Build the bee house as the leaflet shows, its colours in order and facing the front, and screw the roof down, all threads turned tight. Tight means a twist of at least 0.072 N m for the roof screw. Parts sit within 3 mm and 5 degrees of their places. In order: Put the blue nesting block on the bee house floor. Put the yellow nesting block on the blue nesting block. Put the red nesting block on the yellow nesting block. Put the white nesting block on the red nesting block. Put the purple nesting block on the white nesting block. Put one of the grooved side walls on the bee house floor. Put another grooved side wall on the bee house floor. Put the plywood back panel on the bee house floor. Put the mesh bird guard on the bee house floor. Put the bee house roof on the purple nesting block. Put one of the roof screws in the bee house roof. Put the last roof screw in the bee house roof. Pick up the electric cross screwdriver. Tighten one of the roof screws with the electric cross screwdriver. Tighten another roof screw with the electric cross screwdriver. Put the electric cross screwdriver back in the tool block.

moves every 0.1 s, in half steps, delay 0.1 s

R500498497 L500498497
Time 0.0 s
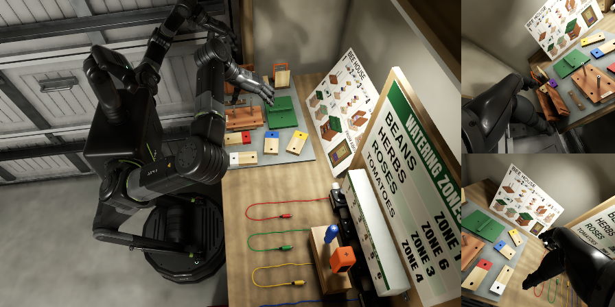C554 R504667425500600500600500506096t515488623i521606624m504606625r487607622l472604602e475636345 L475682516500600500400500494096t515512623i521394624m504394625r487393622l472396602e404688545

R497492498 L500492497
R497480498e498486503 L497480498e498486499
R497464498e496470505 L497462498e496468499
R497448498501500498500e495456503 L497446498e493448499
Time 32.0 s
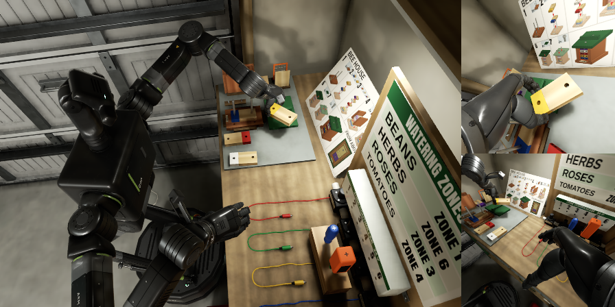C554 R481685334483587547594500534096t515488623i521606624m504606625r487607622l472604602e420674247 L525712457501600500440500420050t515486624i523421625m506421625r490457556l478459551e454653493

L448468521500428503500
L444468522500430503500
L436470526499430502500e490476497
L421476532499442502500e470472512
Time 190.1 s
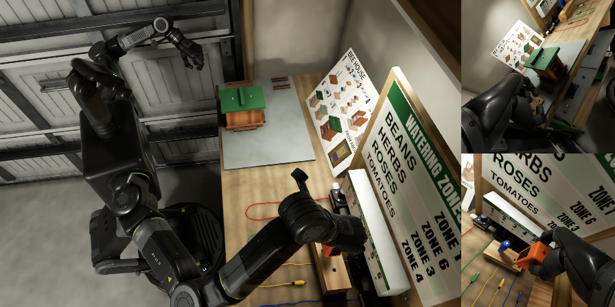C554 R549669311500600500599500510036t515520624i524571625m506571625r490542556l478542551e472668277 L445703512511599494413512547010t518471606i518436608m506457574r490460566l479461559e348682519

R425462576499496502500e503486505
R440474596499494502500
R453482608499492502500
R462492613500492503500
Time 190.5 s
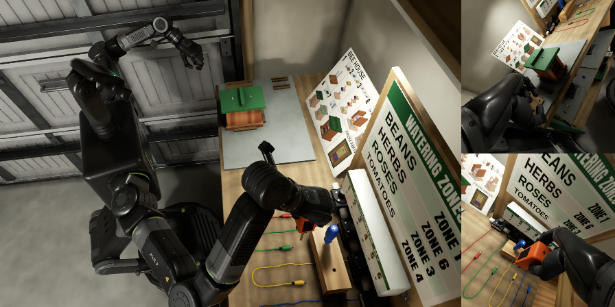C554 R534663326500600499599500513036t515520624i524571625m506571625r490542556l478542551e472666277 L445702512511599494413512547010t518471606i518436608m506457574r490460566l479461559e348682519

R465494613502492501500
R465494613502492501500
R464492614500492500500e537470550
R464492614500492500500e531456552
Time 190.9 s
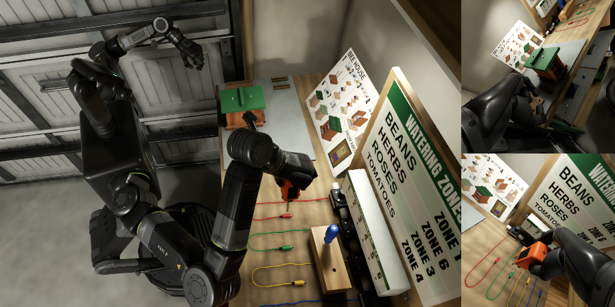C554 R527662348500600499598501519036t515520624i524571625m506571625r490542556l478542551e480663285 L445703512511599494413512547010t518471606i518436608m506457574r490460566l479461559e348682519

R464492611500494500500e527452554
R464492611502494501500e526450561
R465492610502492501500e525454565
R465492610501492498500e518448568
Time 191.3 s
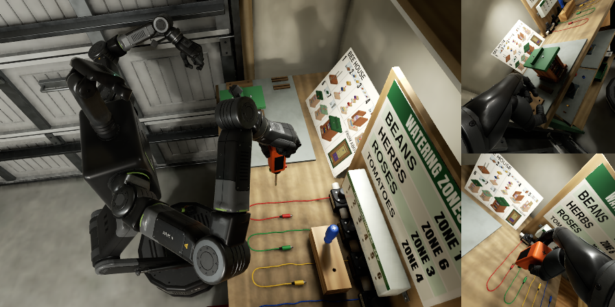C554 R520661370499600499597501523036t515520624i524571625m506571625r490542556l478542551e486654296 L445703512511599494413512547010t518471606i518436608m506457574r490460566l479461559e348682519

R465494610500492500500e516450574
R465492610500494500500e516454581
R465494610502494501500
R465492610503492500500
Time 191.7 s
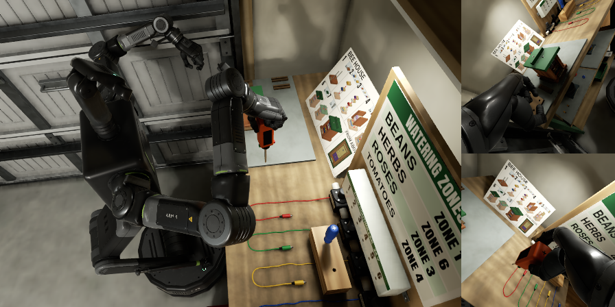C554 R513660393500600499596501528036t515520624i524571625m506571625r490542556l478542551e489644311 L445703512511599494413512547010t518471606i518436608m506457574r490460566l479461559e348682519

R466492608501492498500
R465492607501492498500
R463492608500494500500
R465492607502494501500
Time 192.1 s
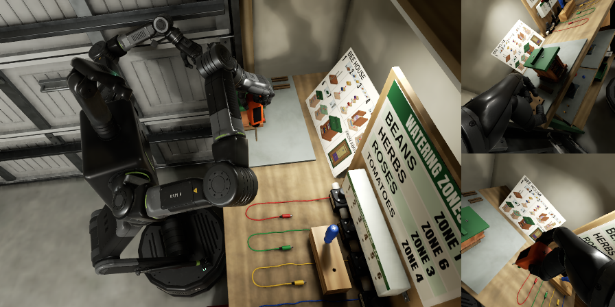C554 R506659415500600499594500533036t515520624i524571625m506571625r490542556l478542551e492639330 L445703512511599494413512547010t518471606i518436608m506457574r490460566l479461559e348682519

R465492607503492500500
R465494607501492498500
R465492607501492498500
R463492608501492498500
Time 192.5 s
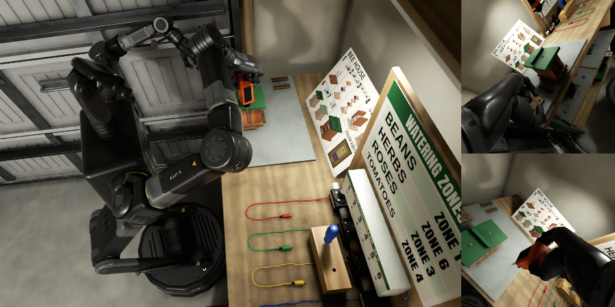C554 R499658437500600499593500537036t515520624i524571625m506571625r490542556l478542551e489635350 L445703512511599494413512547010t518471606i518436608m506457574r490460566l479461559e348682519

R465494607503494500500
R464496601500494500500e445478589
R468500589e438470573
R471504569501496498500e444474558
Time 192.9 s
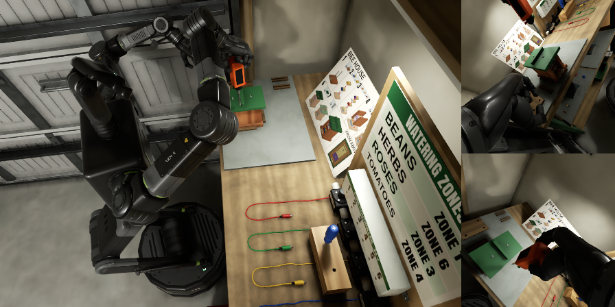C554 R492658458500600499591501542036t515520624i524571625m506571625r490542556l478542551e482633370 L445703512511599494413512547010t518471606i518436608m506457574r490460566l479461559e348682519

R478510551e463494547
R481510541503500500500
R483510538
R483512535
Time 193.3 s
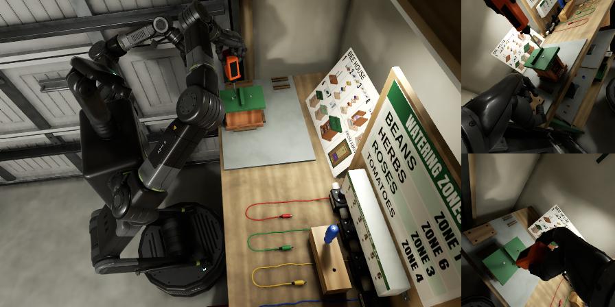C554 R488660469500600499591500542036t515520624i524571625m506571625r490542556l478542551e473630380 L445703512511599494413512547010t518471606i518436608m506457574r490460566l479461559e348682519

R486510527
R492502514
hold
hold
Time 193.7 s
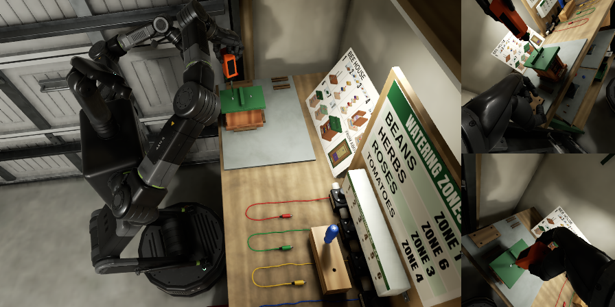C554 R485663474500600499591500542036t515520624i524571625m506571625r490542556l478542551e470632386 L445703512511599494413512547010t518471606i518436608m506457574r490460566l479461559e348682519

R499496494
hold
R497502495
R495506493
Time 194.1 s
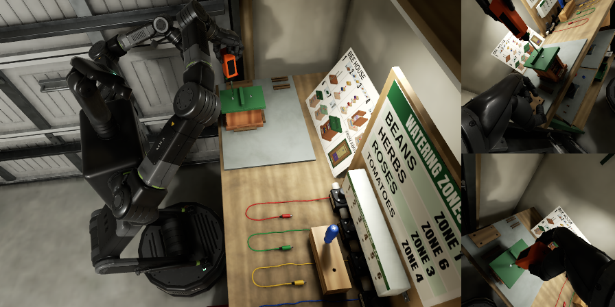C554 R485662474500600500591500542036t515520624i524571625m506571625r490542556l478542551e470631385 L445703512511599494413512547010t518471606i518436608m506457574r490460566l479461559e348682519

R496506492
hold
hold
hold
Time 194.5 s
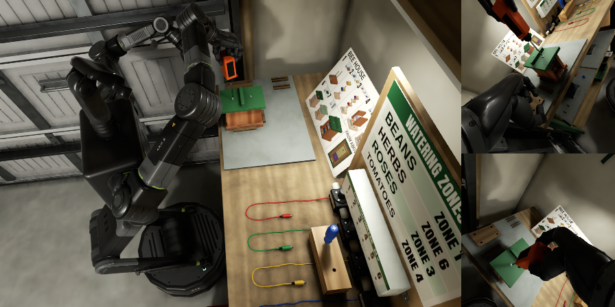C554 R485664473500600500591500542036t515520624i524571625m506571625r490542556l478542551e471632385 L445703512511599494413512547010t518471606i518436608m506457574r490460566l479461559e348682519

hold
hold
hold
R499496494
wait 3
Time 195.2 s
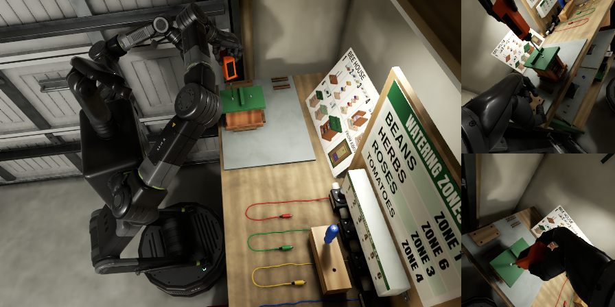C554 R485664473500600500591500542036t515520624i524571625m506571625r490542556l478542551e471631384 L445703512511599494413512547010t518471606i518436608m506457574r490460566l479461559e348682519

R500498497
R498502499
R498508499
R498512499
R500512497
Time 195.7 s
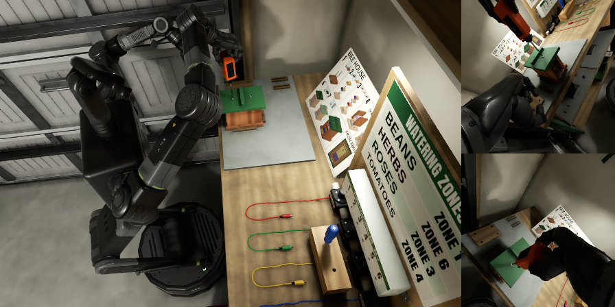C554 R485665473500600500591500542036t515520624i524571625m506571625r490542556l478542551e471632384 L445703512511599494413512547010t518471606i518436608m506457574r490460566l479461559e348682519

R500514497
R501512498
hold
hold
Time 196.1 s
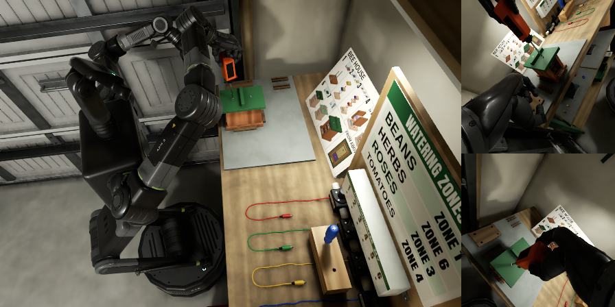C554 R484665473501600500591499542036t515520624i524570625m506571625r490542556l478542551e472632384 L444703512511599494413512547010t518471606i518436608m506457574r490460566l479461559e348682519

hold
hold
hold
hold
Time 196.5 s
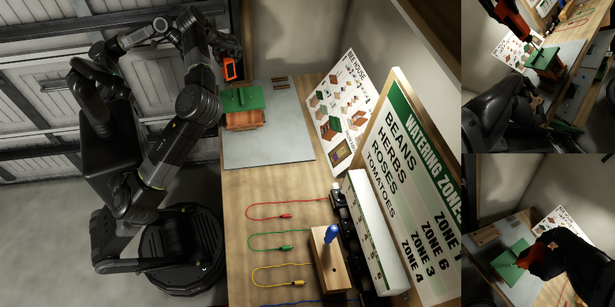C554 R484665473500600500591500542036t515520624i524570625m506571625r490542556l478542551e472632384 L444703512511599494413512547010t518471606i518436608m506457574r490460566l479461559e348682519

hold
hold
hold
R501512498
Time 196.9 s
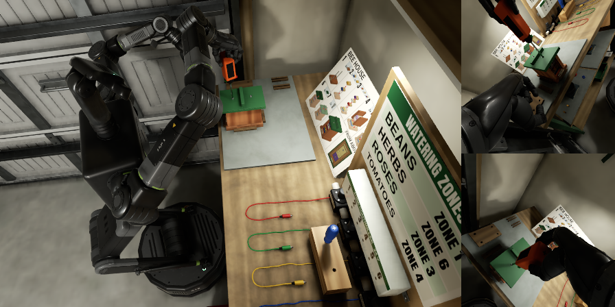C554 R484665473500600500591500542036t515520624i524570625m506571625r490542556l478542551e472632384 L444703512511599494413512547010t518471606i518436608m506457574r490460566l479461559e348682519

hold
R502510497500502500500
hold
R501510498
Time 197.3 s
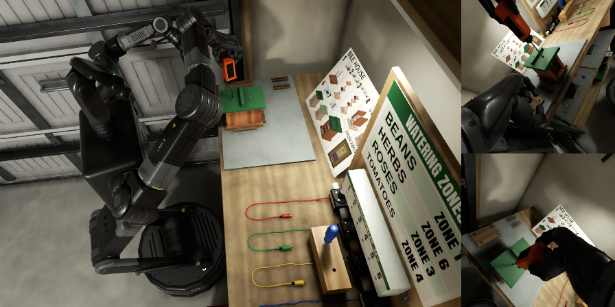C554 R484666473501600500591499541036t515520624i524570625m506571625r490542556l478542551e472632384 L444703512511599494413512547010t518471606i518436608m506457574r490460566l479461559e348682519

hold
hold
R501510498
R501512498
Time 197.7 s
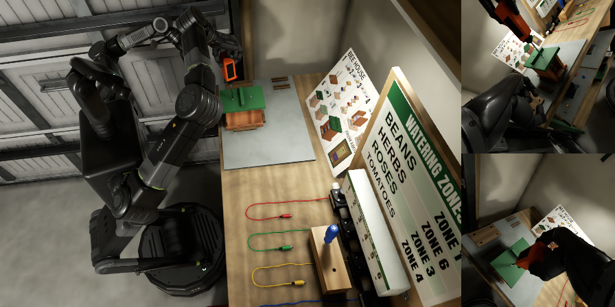C554 R484666473501600500591499541036t515520624i524570625m506571625r490542556l478542551e472632384 L444703512511599494413512547010t518471606i518436608m506457574r490460566l479461559e348682519

hold
hold
hold
hold
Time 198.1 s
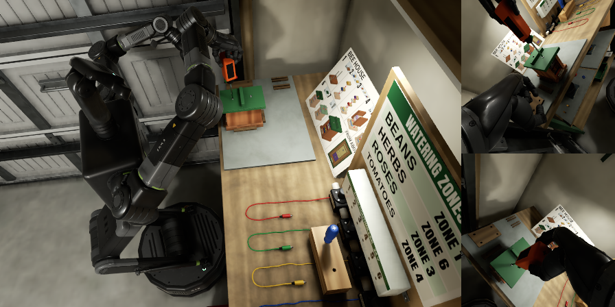C554 R484666473501600500591499541036t515520624i524570625m506571625r490542556l478542551e472632384 L444703512511599494413512547010t518471606i518436608m506457574r490460566l479461559e348682519

hold
hold
hold
hold
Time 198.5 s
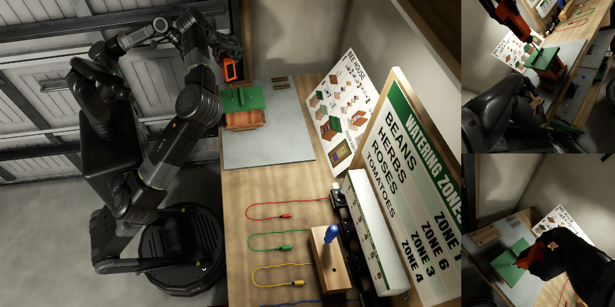C554 R484666473501600500591499541036t515520624i524570625m506571625r490542556l478542551e472632384 L444703512511599494413512547010t518471606i518436608m506457574r490460566l479461559e348682519

hold
R501512498499502502500
hold
hold
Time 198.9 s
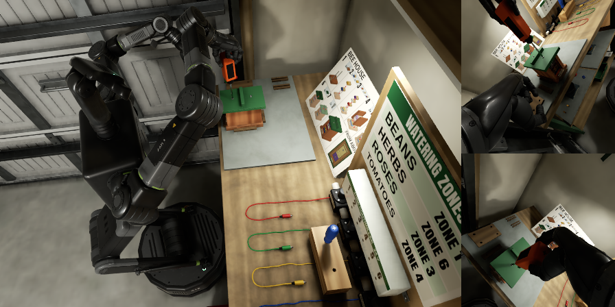C554 R484666473500600500591500540036t515520624i524570625m506571625r490542556l478542551e472632384 L444703512511599494413512547010t518471606i518436608m506457574r490460566l479461559e348682519

Rt504533490i497483495m500485495r500501499
hold
hold
hold
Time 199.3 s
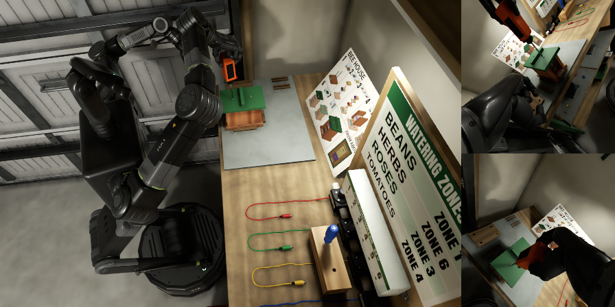C554 R484666473500600500592500540036t515520624i523571625m506571625r490543556l478542551e472632385 L444703512511599494413512547010t518471606i518436608m506457574r490460566l479461559e348682519

R501512498
hold
hold
hold
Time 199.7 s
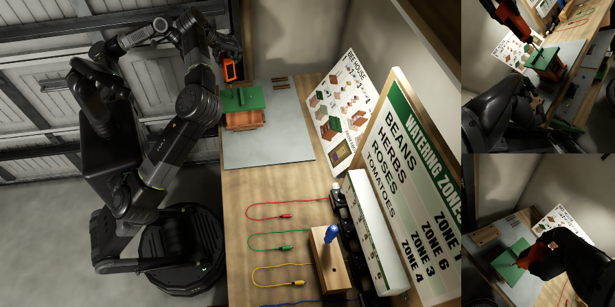C554 R484666473500600500592500540036t515520624i523571625m506571625r490543556l478542551e472632385 L444703512511599494413512547010t518471606i518436608m506457574r490460566l479461559e348682519

hold
hold
hold
R502498497500500500500t510533490m499483495
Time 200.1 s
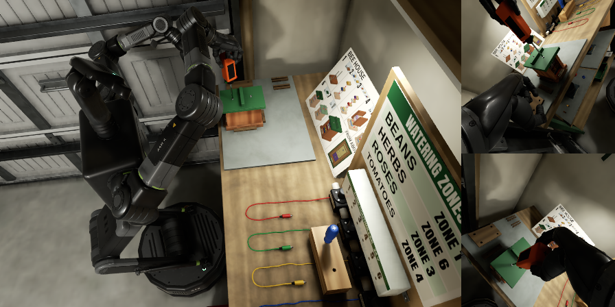C554 R484667474500600500591500541036t509520624i524569625m507572625r490543556l478542551e472632385 L444703512511599494413512547010t518471606i518436608m506457574r490460566l479461559e348682519

hold
R504498495t518533490i498486496m498481494
Rt522534490
hold
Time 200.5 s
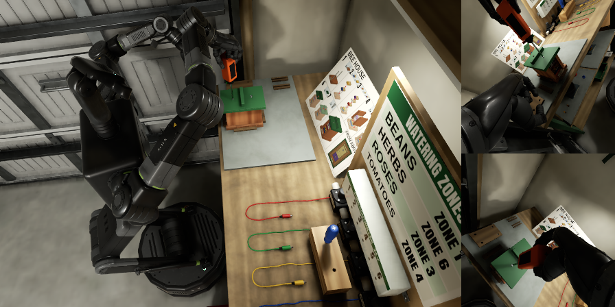C554 R484666474501600501591499542034t504521623i524567624m509573625r490543556l478542551e472632384 L445703512511599494413512547010t518471606i518436608m506457574r490460566l479461559e348682519

Rt521534489m497481493
R500498497500500500500
R498498499500486500500
R500498500500472500500t509534489i497483495m498484494
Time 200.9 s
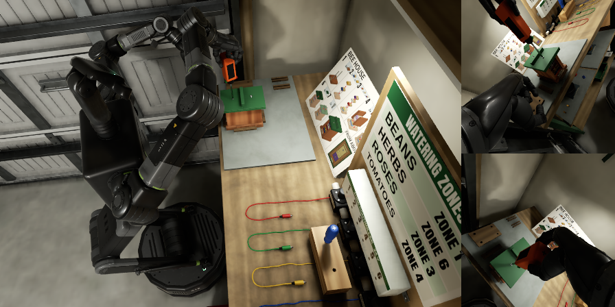C554 R485666473501600500590499543036t518519624i524570625m507570625r490543556l478542551e472632384 L445703512511599494413512547010t518471606i518436608m506457574r490460566l479461559e348682519

R500498500500464500500
R501496498502462501500t503534489m499486495
R500496497502462501500e519504479
R500496497502460501500t500534489m500487495e514500478
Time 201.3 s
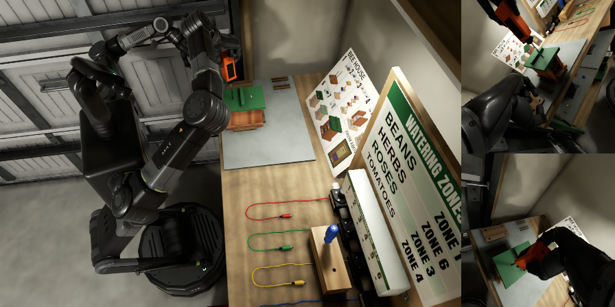C554 R485666474500600500577500564036t522519624i523571625m505569625r490543556l478542551e476634380 L445703512511599494413512547010t518471606i518436608m506457574r490460566l479461559e348682519

R500496497500460500500
R500494497500464500500
R500494497500478500500t499534489
hold
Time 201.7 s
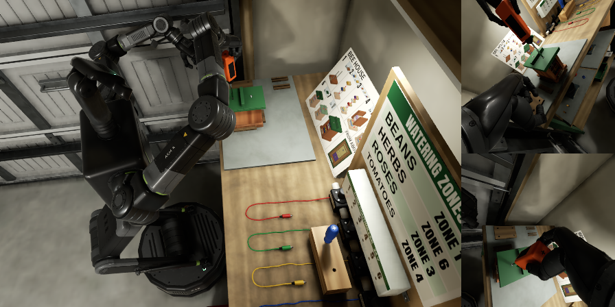C554 R484666474500600500558500581036t521519624i523571625m506569625r490543556l478542551e480635377 L445703512511599494413512547010t518471606i518436608m506457574r490460566l479461559e348682519

R500498497
Rt499534489
hold
Rt498533489
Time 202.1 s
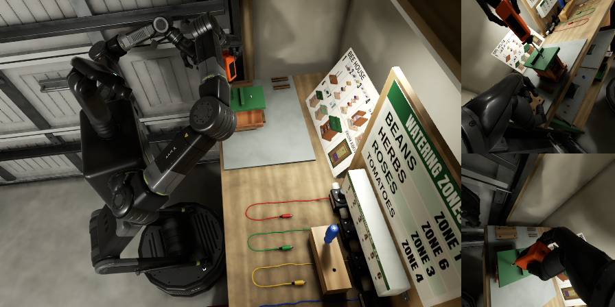C554 R485666474500600500557500582036t519519624i523571625m506569625r490543556l478542551e480636376 L445703512511599494413512547010t518471606i518436608m506457574r490460566l479461559e348682519

R500492497
R500476497
R502462497e481478505
R510458497502508501500
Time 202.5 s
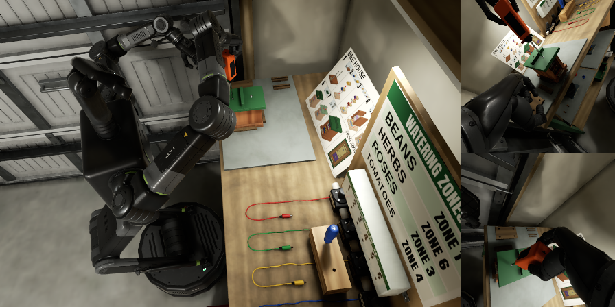C554 R485664474500600500557500582036t516520624i523571625m506570625r490543556l478542551e480635376 L445703512511599494413512547010t518471606i518436608m506457574r490460566l479461559e348682519

R521466499502518501500
R532482497500526500500
R540490498500530500500
R542496498500532500500
